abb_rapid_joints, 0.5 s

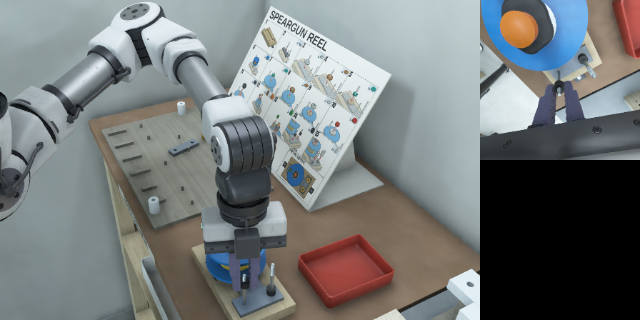R joints -24 104 84 129 74 79 16, 495 -269 945, -5 -10 -99, 85 -53 1, 14. Torso joints 614. Base. Camera 191 -638 1503, 51 64 -58, 78 -62 0
MoveAbsJ [-23.8,104.2,84.1,129.5,73.9,79.2,16.2], vmax, fine, tool0;
g_MoveTo 13.8;
Set_torso [613.8];
Set_base [0.0,0.0,0.0];

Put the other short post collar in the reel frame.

MoveAbsJ [-22.9,101.6,90.5,130.6,80.0,75.8,15.1], vmax, fine, tool0;
g_MoveTo 28.8;
Set_base [0.1,0.0,0.0];
